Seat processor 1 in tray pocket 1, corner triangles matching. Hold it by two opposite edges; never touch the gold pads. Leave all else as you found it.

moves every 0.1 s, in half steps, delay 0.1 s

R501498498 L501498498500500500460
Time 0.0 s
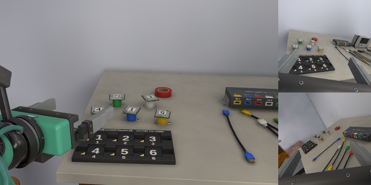C522 R661557430413508548548531582110e721617338 L476558380542507591591492459110e503604270

L505502509496500502460
L508510528488500505460
L514516550480500509475
L518524566473498511500
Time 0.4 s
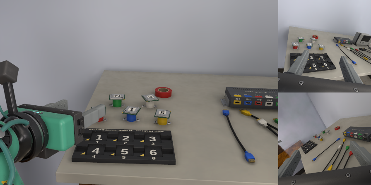C522 R661557430413508548548531582110e721617338 L477560386541516590591492460062e498600271

L520528576469498513500
L519528580466498516500
L518528579466500516500
L519528578467498515500
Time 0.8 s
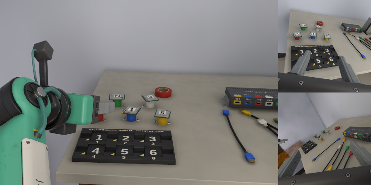C522 R661557430413508548548531582110e721617338 L481567403538540583592492462062e483586277

L519528578466498516500
L519528578466498516500
L519526578467498515500
L518526576467498515500e447394596
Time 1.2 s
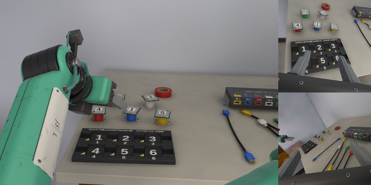C522 R661557430413508548548531582110e721617338 L485573420532563571593493465062e469568293

L518526576466498516500
L518526576466498516500
L516524575467498515500
L516522575467498515500
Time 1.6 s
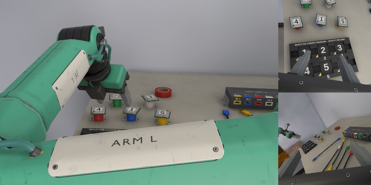C522 R661557430413508548548531582110e721617338 L488580437524581553594494467062e462544316

L517522574467500515500
L517522574467500515500
L516522575466498516500e561378650
L513520575466498516500e581396651
